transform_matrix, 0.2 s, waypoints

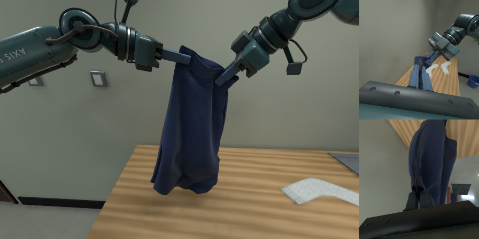R 516 -90 1314, 50 51 -70, -87 31 -39, 6. L 497 13 1367, 41 -88 -22, -91 -38 -18, 5. Base. Head 3 26. Camera 121 5 1379, 90 5 -44, 5 -100 0
right matrix: -0.018 -0.869 0.495 0.516 -0.801 0.309 0.513 -0.090 -0.599 -0.387 -0.701 1.314; gripper: 0.006
left matrix: -0.077 -0.908 0.412 0.497 -0.275 -0.378 -0.884 0.013 0.958 -0.181 -0.221 1.367; gripper: 0.005
base: 0.000 0.000 0.000
head: 0.051 0.451

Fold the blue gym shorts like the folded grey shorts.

right matrix: -0.009 -0.885 0.466 0.513 -0.842 0.259 0.474 -0.109 -0.540 -0.388 -0.747 1.324
left matrix: -0.121 -0.927 0.355 0.498 -0.278 -0.312 -0.909 0.000 0.953 -0.208 -0.220 1.368
